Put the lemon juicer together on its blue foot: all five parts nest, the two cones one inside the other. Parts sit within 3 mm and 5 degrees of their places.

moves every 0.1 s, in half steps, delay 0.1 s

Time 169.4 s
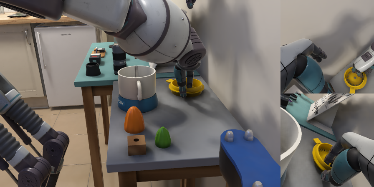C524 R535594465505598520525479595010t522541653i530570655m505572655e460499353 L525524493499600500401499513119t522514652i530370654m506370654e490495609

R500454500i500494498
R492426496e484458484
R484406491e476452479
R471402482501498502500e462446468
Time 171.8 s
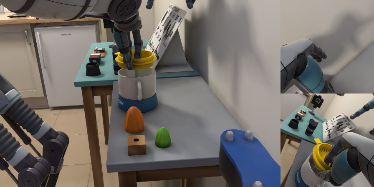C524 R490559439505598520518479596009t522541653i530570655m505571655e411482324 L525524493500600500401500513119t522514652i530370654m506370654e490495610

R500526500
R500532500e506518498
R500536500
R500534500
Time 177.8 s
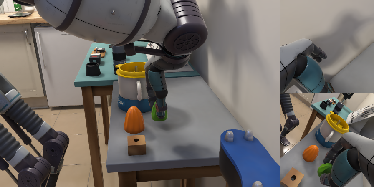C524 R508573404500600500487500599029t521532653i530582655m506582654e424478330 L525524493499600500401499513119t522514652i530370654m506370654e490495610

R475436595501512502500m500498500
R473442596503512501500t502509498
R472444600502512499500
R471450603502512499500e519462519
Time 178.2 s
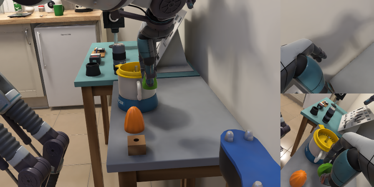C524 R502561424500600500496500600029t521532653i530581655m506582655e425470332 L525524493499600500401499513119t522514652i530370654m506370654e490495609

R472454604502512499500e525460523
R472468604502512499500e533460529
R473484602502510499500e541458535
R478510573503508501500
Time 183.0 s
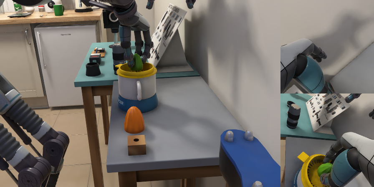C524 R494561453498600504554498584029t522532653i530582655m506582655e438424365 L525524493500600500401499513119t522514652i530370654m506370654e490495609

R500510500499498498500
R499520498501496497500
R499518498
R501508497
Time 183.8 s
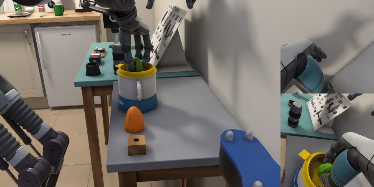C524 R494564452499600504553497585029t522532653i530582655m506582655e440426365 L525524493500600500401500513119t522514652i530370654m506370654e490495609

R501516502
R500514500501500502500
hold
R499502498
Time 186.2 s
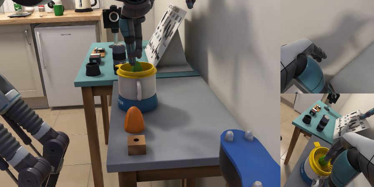C524 R493554433500600502497498600046t521525654i530591655m506591655e421464332 L525524493500600500401500513119t522514652i530370654m506370654e490495610

R498534450496462501500e511530496
R497534453496460501500e517524501
R497538454496460501500
R498542456498462501500
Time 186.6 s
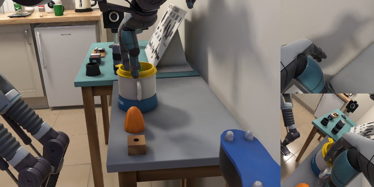C524 R492561423500600502469499595046t521525654i530591655m506591655e424470331 L525524493500600500401500513119t522514652i530370654m506370654e490495609

R499546458497462499500
R498548463496462499500
R498550469496462499500
R499552477496464501500e539518516
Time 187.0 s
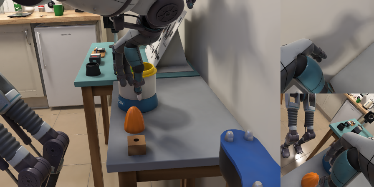C524 R491570415501600501445500583046t521525654i530591655m506591655e428473333 L525524493500600500401500513119t522514652i530370654m506370654e490495609

R500544487496474501500
R500534494497484499500
R499516498497492499500
hold
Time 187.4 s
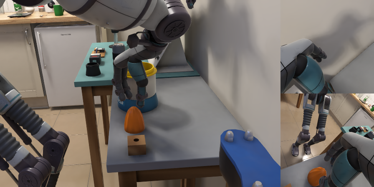C524 R491577413501600500434501575046t521525654i530591655m506591655e433476335 L525524493499600500401499513119t522514652i530370654m506370654e490495609

hold
hold
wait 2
R502502499
hold
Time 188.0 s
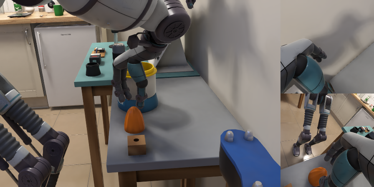C524 R491577413501600499434501575046t521525654i530591655m506591655e433475335 L525524493499600500401499513119t522514652i530370654m506370654e490495609

hold
hold
R502514499503500501500
R504532499505500503500t500496500i499504500m500504500
R502544499t500494500i499506500m500506500
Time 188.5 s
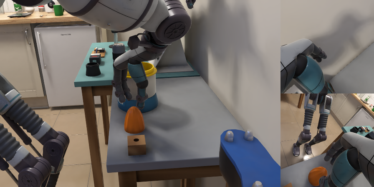C524 R492579413500600500434500575046t521525654i530591655m506591655e435477335 L525524494500600500401500513119t522514652i530370654m506370654e490495609

R502546499
R500542500e511522503
R500534500
R500520500
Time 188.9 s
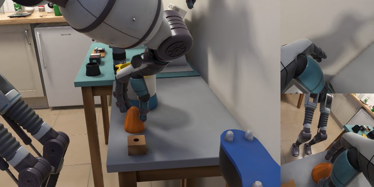C524 R492588413499600502434498575057t521520654i530597655m506597655e437481336 L525524493500600500401500513119t522514652i530370654m506370654e490495609

hold
hold
hold
R498502501t500506500i500495500m500496500
R499504503497500499500t500508500i500494500m500494500
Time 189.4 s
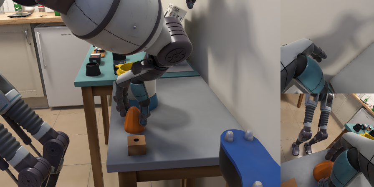C524 R492590413500600502434499575057t521519654i530597655m506597655e437481336 L525524493500600500401499513119t522514652i530370654m506370654e490495609

Ri500494500
R500502500t500505500i500493500m500494500
Rt500499500i500498500m500494500
Rt501503499i500496499m500499499
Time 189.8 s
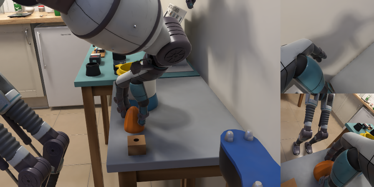C524 R492590413500600500434500575045t521525654i530591655m506591655e438481337 L525524494499600500401499513119t522514652i530370654m506370654e490495609

Rt501508499i500495499m500500499
Rt501510498
Ri500495499m500498500
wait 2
R501496502
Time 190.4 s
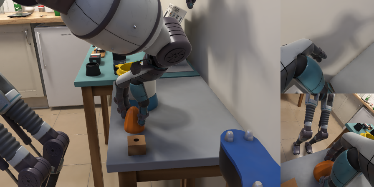C524 R492590413500600500434500575044t521525653i530590655m506590655e438481337 L525524493500600500401499513119t522514652i530370654m506370654e490495609

R501476502
R500450500
R500418500500502500500e473468490
R501400502500506500500e469466489
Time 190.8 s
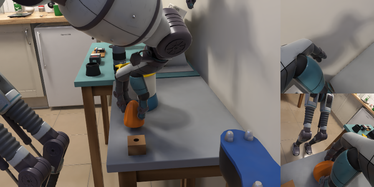C524 R492581413500600500434500575044t521526653i530590655m506590655e435477336 L525524493499600500401499513119t522514652i530370654m506370654e490495609

R500398513501518502500e464468487
R503406527501530502500
R502420544501538502500
R503430558500540500500
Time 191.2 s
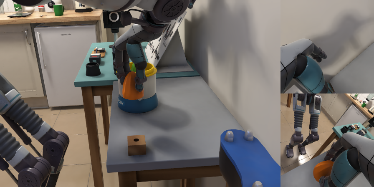C524 R492562418500600500449500586044t521526653i530590655m505590655e428470333 L525524493499600500401499513119t522514652i530370654m506370654e490495609

R505440572500540500500e491468503
R506448580502540499500e501474508
R505460585502538499500
R507468589502538499500
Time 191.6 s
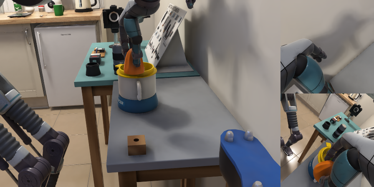C524 R493550436500600499478501598044t521526653i530590655m505590655e428463335 L525524493499600500401499513119t522514652i530370654m506370654e490495609

R505476591502540499500
R504486587504538499500e525458532
R503500566504528499500e523472526
R503512541504518499500e519484519
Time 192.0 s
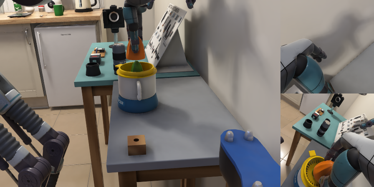C524 R494548451499600500500500600044t521526653i530590655m505590655e433453342 L525524494499600500401499513119t522514652i530370654m506370654e490495609

R502512518e509494508
Re503502501
hold
hold
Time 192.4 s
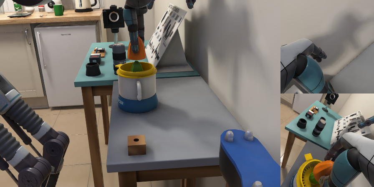C524 R494549453500600501504499600044t521526653i530590655m505590655e435452343 L525524493499600500401499513119t522514652i530370654m506370654e490495609

R497512499499502498500
R495526497501504496500
R495538497501504496500
R497544499e511514501
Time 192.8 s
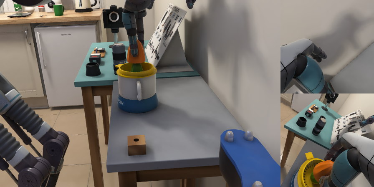C524 R493554453502600501506499600044t521526653i530590655m505590655e435453343 L525524494500600500401500513119t522514652i530370654m506370654e490495610

R500546500e518518504
R502542499e516516503
R502532499e515514506
R500528500e511512503
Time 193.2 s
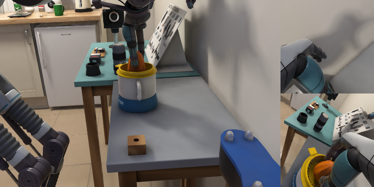C524 R494562453502600501506499600044t521526653i530590655m505590655e438456344 L525524493499600500401499513119t522514652i530370654m506370654e490495609

Re508506504
R498506501
hold
hold
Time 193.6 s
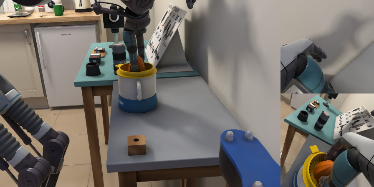C524 R493564453502600501506499600044t521526653i530590655m505590655e439457344 L525524493500600500401499513119t522514652i530370654m506370654e490495609

hold
R500500500t500505499i500496499
Rt500502500i500499500m500499500
Rt500499500i500501500m500501500
R502496499
R502480499t500499500i500501500m500501500
R499458498t500499500i500501500m500502500
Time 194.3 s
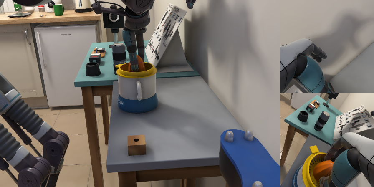C524 R494563453502600501506499600047t521524653i530591655m505591655e438456344 L525524493499600500401499513119t522514652i530370654m506370654e490495609

R499432492t500497500i500504500m500504500e466480488
R497418480t500495500i500506500m500506500e453484480
R496426451499500503500e438498466
R494446424e429512458
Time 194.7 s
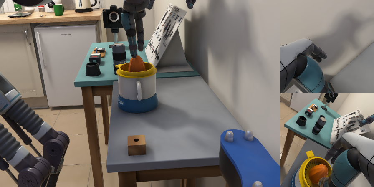C524 R493548448502600501506499600056t521520653i530597655m505597655e429453339 L525524494500600500401500513119t522514652i530370654m506370654e490495609

R493466410e426526455
R493474410499500503500t501499500e430528460
R495484428e448524471
R497488453e467514484
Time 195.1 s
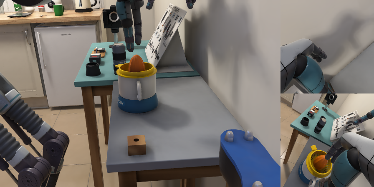C524 R492542431501600501506499600058t521519653i530598655m505598655e414459331 L525524493499600500401499513119t522514652i530370654m506370654e490495609

R499496477497500503500
hold
R502500499
hold
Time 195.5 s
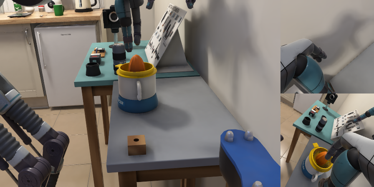C524 R492541428500600500506500600058t522519653i530598655m505598655e413459330 L525524494499600500401499513119t522514652i530370654m506370654e490495610

hold
hold
hold
hold
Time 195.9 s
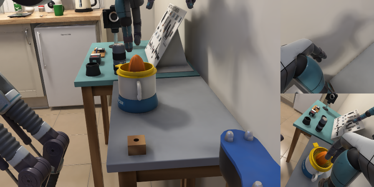C524 R492541428500600500506500600058t522519653i530598655m505598655e413459330 L525524493500600500401500513119t522514652i530370654m506370654e490495609

hold
hold
hold
hold
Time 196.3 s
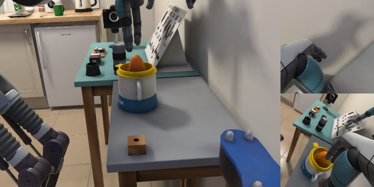C524 R492541428500600500506500600058t522519653i530598655m505598655e413459330 L525524493500600500401499513119t522514652i530370654m506370654e490495609

done
